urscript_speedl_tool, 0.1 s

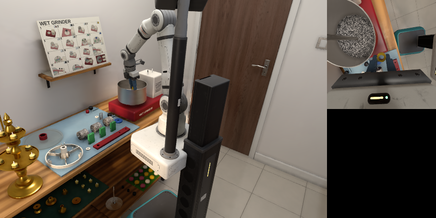R -157 582 1409, 13 98 11, 65 0 -76, 25. Base. Camera 1611, 3 46 89, 100 -6 0

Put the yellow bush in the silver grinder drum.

speedl(in_tool([0.113, -0.165, -0.106, 0.00, 0.00, 0.00]), a=5)
rq_move(255)
set_base([0.000, 0.000, 0.00])
